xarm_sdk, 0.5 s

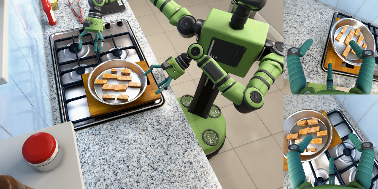R 385 -575 1104, 70 22 -68, 59 -71 38, 100. L 432 -231 1092, 58 -54 -61, -19 -82 55, 100. Camera 981 -20 1867, -51 -25 -82, -44 90 1
right.set_servo_cartesian([384.7, -575.2, 1104.4, 150.4, -39.1, 59.4])
right.set_gripper_position(829)
left.set_servo_cartesian([432.2, -231.0, 1092.0, 138.2, -34.7, 14.2])
left.set_gripper_position(835)

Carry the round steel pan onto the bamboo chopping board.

right.set_servo_cartesian([374.3, -573.5, 1126.4, 150.6, -39.2, 59.5])
right.set_gripper_position(830)
left.set_servo_cartesian([423.6, -221.3, 1112.4, 138.5, -34.6, 14.1])
